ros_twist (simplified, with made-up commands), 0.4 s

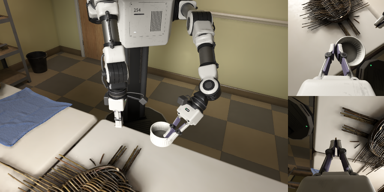R 579 -274 105, 0 2 -100, 90 -44 -1, 4. L 715 -127 117, 17 -72 -67, -97 -23 0, 7. Camera 1154 -412 628, -77 31 -56, 35 94 4

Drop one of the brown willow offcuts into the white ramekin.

right_twist: {linear: {x: 0.119, y: 0.175, z: 0.097}, angular: {x: 0.07, y: -0.01, z: -0.51}}
right_gripper: {position: 0.000}
left_twist: {linear: {x: 0.000, y: 0.000, z: 0.000}, angular: {x: 0.00, y: 0.00, z: 0.00}}
left_gripper: {position: 0.000}
